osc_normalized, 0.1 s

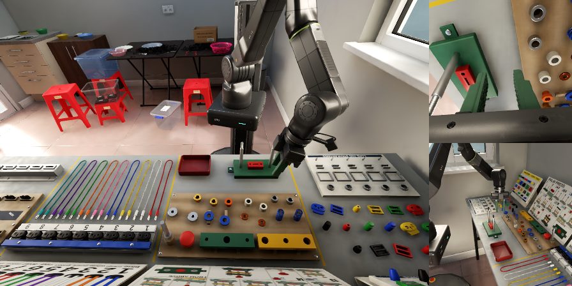R 484 237 862, 2 -25 -97, 99 15 -2, 33. Base. Camera 929 207 1318, -71 -28 -64, -33 94 -5

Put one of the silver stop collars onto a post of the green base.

[0.076, 0.091, -0.045, -0.061, -0.015, -0.025, 0.40, 0.000, 0.000, 0.000]
